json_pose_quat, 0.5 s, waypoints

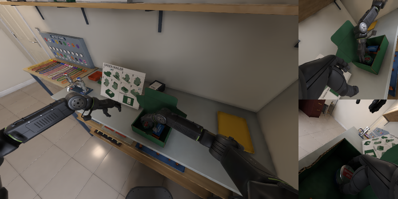R 507 15 31, 3 4 -100, 52 85 5, 49, tips 12 13 104, 21 74 106, 5 76 105, -9 36 47, -18 35 43. L 490 200 192, 10 -14 -99, -53 83 -17, 48, tips 13 -9 104, 18 -70 105, 3 -70 105, -11 -71 102, -23 -72 92. Base. Head 0 45. Camera 136 1 653, 71 0 -71, 0 -100 0
{"right": {"position": [0.507, 0.015, 0.031], "rotation": [0.009, 0.272, 0.962, 0.026], "gripper": 0.049, "thumb": [0.012, 0.013, 0.104], "index": [0.021, 0.074, 0.106], "middle": [0.005, 0.076, 0.105], "ring": [-0.009, 0.036, 0.047], "little": [-0.018, 0.035, 0.043]}, "left": {"position": [0.490, 0.200, 0.192], "rotation": [0.026, -0.279, 0.957, -0.081], "gripper": 0.048, "thumb": [0.013, -0.009, 0.104], "index": [0.018, -0.070, 0.105], "middle": [0.003, -0.070, 0.105], "ring": [-0.011, -0.071, 0.102], "little": [-0.023, -0.072, 0.092]}, "base": [0.000, 0.000, 0.000], "head": [-0.005, 0.783]}

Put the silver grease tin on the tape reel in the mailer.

{"right": {"position": [0.507, 0.015, 0.030], "gripper": 0.055, "thumb": [0.012, 0.009, 0.104], "index": [0.021, 0.077, 0.105], "middle": [0.005, 0.079, 0.105]}, "left": {"thumb": [0.013, -0.008, 0.104], "index": [0.017, -0.069, 0.105], "middle": [0.004, -0.070, 0.105], "ring": [-0.011, -0.070, 0.102], "little": [-0.023, -0.072, 0.091]}}
